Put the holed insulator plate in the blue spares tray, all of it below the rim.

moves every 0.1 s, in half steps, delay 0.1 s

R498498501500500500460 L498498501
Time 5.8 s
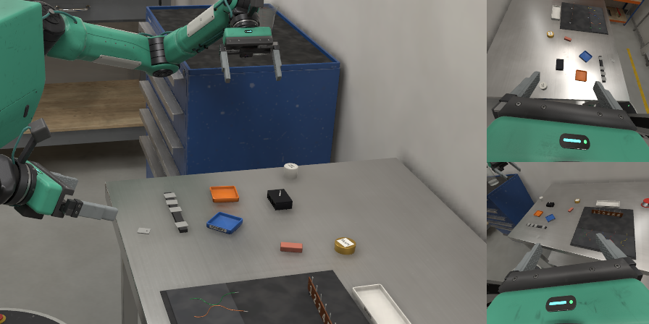C525 R450654538567547558566500425110e355698525 L515657697517563424402503481110e452677791

R500498508500502500460
R503500520499504502460
R505502539498508506461
R509504561497514510500
R512506579497518512500e506498500
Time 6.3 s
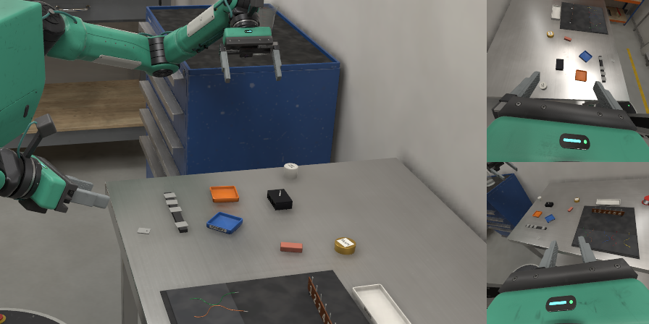C525 R451655544568549555562502422042e355698525 L515657697517563424402503481110e452677791

R514512592494522513500e517496499
R515516596494524515500e526490497
R515520598495524515500e535490500
R515526598495524515500e547492504
R513532596495522515500e560498509
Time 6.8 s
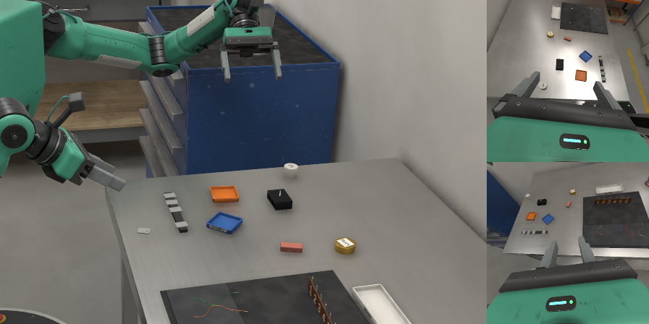C525 R456660570570561536543505410042e362696524 L515657697517563424402503481110e452677791

R514536594495522515500e572502517
R512540591496524513500e577506527
R511548591496524513500e580512538
R510554586495522515500e580512540
R511560583495522515500e570498531
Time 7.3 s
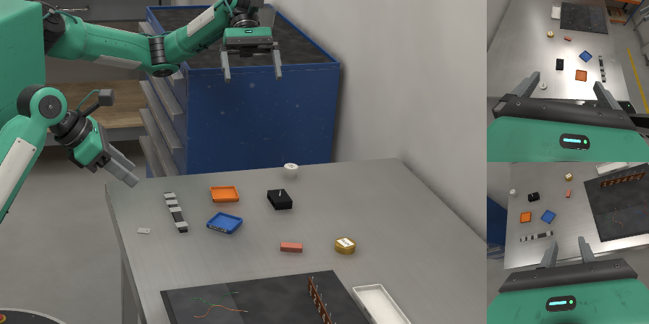C525 R459670592568570521524505403042e377697530 L515657698517563424402503481110e452677791

R510566578495524515500e563484521 L498498499
R506572571495524515500e555472512
R503580566495522515500e553466512
R504582556496522513500e548464508
R503584547496522513500e545466509
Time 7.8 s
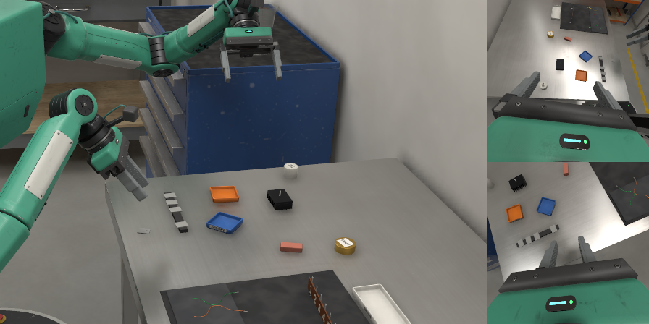C525 R462689611560580504503503400042e394693535 L515657698517563424402503481110e452677791

R500578535497518512500e537470509
R499564525497514510500e527480508
R498548514500508506500e513492506
R497532510e505502506
R499518504
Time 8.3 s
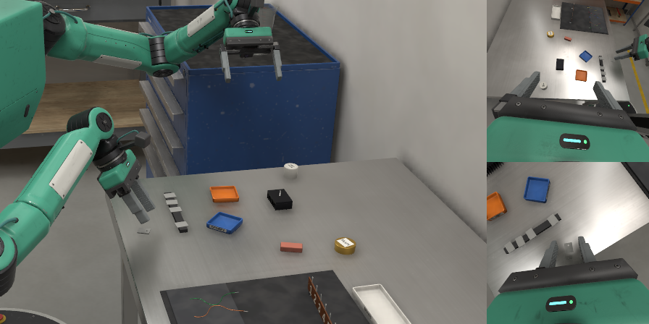C525 R462707618553585494490500401042e402687538 L515657698517563424402503481110e452677791

R499506502500500500500
R498500499
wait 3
R496498499
R496496499
R496496499
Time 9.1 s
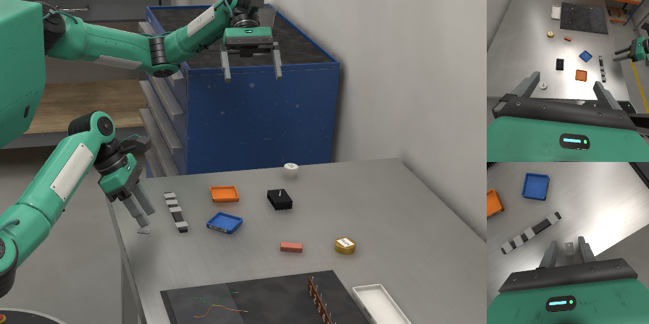C525 R462708619553585494490500401042e402687538 L515657698517563424402503481110e452677791

hold
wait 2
R496504499
R496508499
R496512499
R496512499500498500500
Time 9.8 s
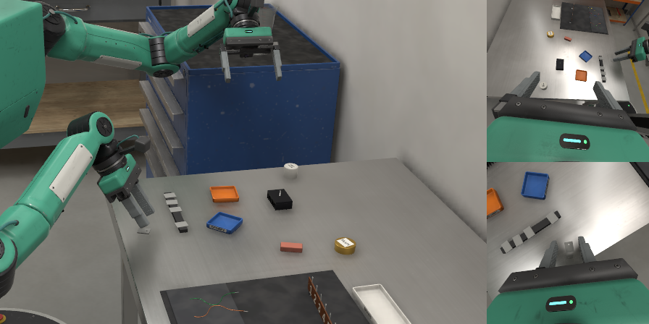C525 R462709619553585494490500401042e402688538 L515657698517563424402503481110e452677791

R496512499
R496510499
R499510498
R499510498
R498510499
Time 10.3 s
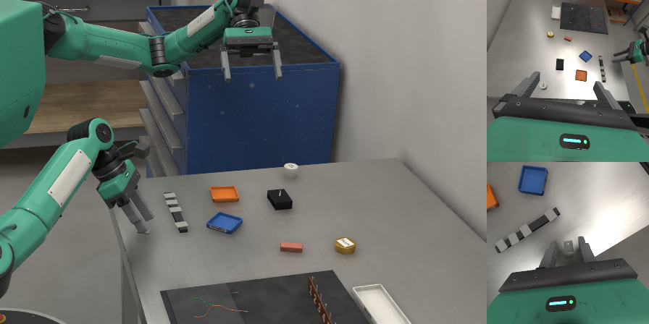C525 R462712619553585495490500400042e400689538 L515657698517563424402503481110e452677791

R498510499
R498510499
R498510499
R496512499
R498498499
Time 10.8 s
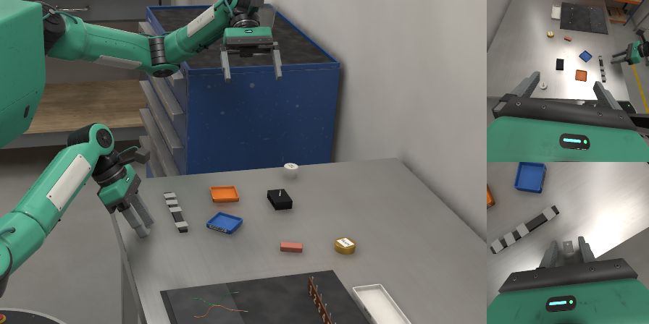C525 R462715619553584495490500400042e399690538 L515657698517563424402503481110e452677791

hold
hold
hold
hold
hold
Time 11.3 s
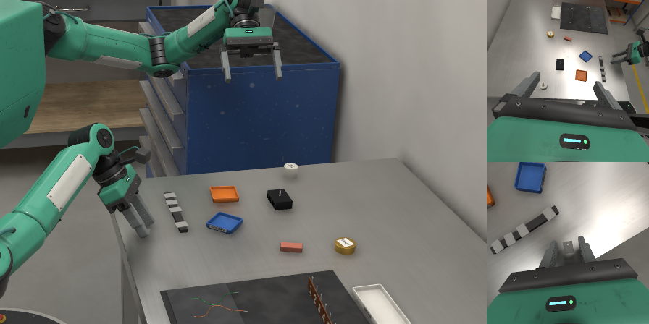C525 R462715619553585495490500400042e399690538 L515657698517563424402503481110e452677791

R496498499500500500473
hold
hold
hold
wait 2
R500488500
